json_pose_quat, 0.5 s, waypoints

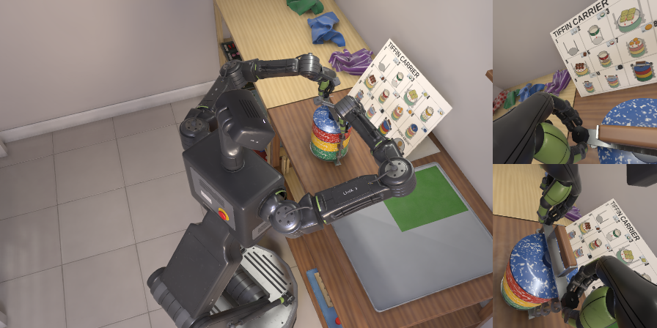R 498 -49 1038, -1 0 -100, 93 36 -1, 21, tips 15 27 124, 23 63 125, 6 62 125, -11 43 56, -22 42 51. L 573 113 1039, 0 0 -100, -99 -13 0, 23, tips 15 -28 124, 23 -67 125, 6 -66 125, -10 -40 65, -21 -39 59. Base. Camera -470 -662 2286, 38 47 -80, 74 -67 -4
{"right": {"position": [0.498, -0.049, 1.038], "rotation": [0.004, -0.564, -0.826, 0.004], "gripper": 0.021, "thumb": [0.015, 0.027, 0.124], "index": [0.023, 0.063, 0.125], "middle": [0.006, 0.062, 0.125], "ring": [-0.011, 0.043, 0.056], "little": [-0.022, 0.042, 0.051]}, "left": {"position": [0.573, 0.113, 1.039], "rotation": [0.000, -0.750, 0.661, -0.003], "gripper": 0.023, "thumb": [0.015, -0.028, 0.124], "index": [0.023, -0.067, 0.125], "middle": [0.006, -0.066, 0.125], "ring": [-0.010, -0.040, 0.065], "little": [-0.021, -0.039, 0.059]}, "base": [0.000, 0.000, 0.000]}

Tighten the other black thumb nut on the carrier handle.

{"right": {"position": [0.498, -0.048, 1.038], "gripper": 0.006, "thumb": [0.016, 0.039, 0.121], "index": [0.023, 0.059, 0.124], "middle": [0.006, 0.056, 0.123], "ring": [-0.010, 0.043, 0.056], "little": [-0.022, 0.041, 0.052]}, "left": {"position": [0.573, 0.112, 1.040], "rotation": [0.003, -0.525, 0.851, 0.003], "gripper": 0.004, "thumb": [0.017, -0.049, 0.117], "index": [0.022, -0.055, 0.122], "middle": [0.006, -0.056, 0.122], "ring": [-0.010, -0.040, 0.060], "little": [-0.021, -0.039, 0.054]}}
